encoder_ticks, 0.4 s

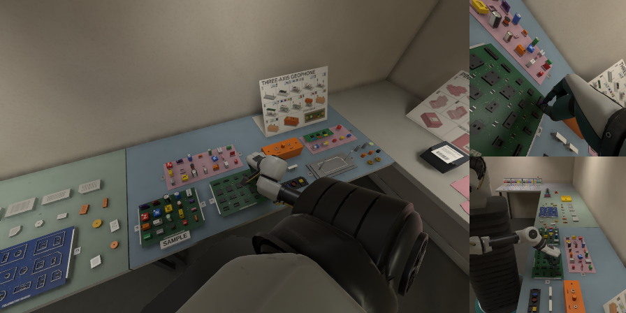R joints -29 37 117 0 -53 38, 325 -411 69, 3 -18 -98, 97 -22 6, 0, tips 15 38 124, 16 54 126, 6 45 63, -10 43 56, -22 41 51. Torso joints 445. Base. Head -41 52. Camera 46 -55 737, 47 -41 -78, -66 -75 0
1715,2474,3375,2047,1443,2484,0,15,38,124,16,54,126,6,45,63,-10,43,56,-22,41,51,445,0,0,2048,1579,2634

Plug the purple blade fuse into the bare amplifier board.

1705,2436,3336,1976,1443,2555,0,16,47,121,17,45,123,6,45,63,-10,44,55,-21,41,51,445,0,0,2048,1579,2634
